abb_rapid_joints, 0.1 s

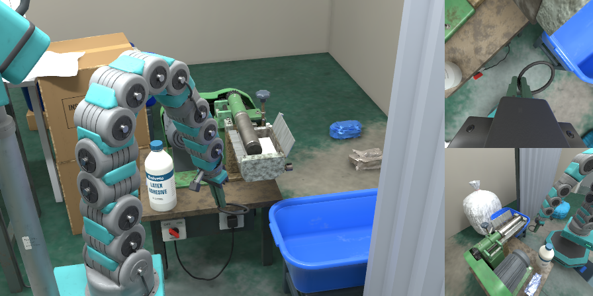R joints 46 2 0 36 1 5 -1, 326 -287 460, 18 -18 -97, -73 -68 -1, 7. Torso joints 179. Camera -925 -144 1401, 85 -11 -51, -15 -99 -4
MoveAbsJ [46.5,2.2,0.0,35.8,1.1,5.2,-0.7], vmax, fine, tool0;
g_MoveTo 6.9;
Set_torso [178.8];

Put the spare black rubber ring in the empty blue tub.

MoveAbsJ [53.2,2.2,-0.6,35.7,0.7,5.4,-0.9], vmax, fine, tool0;
g_MoveTo 0.2;
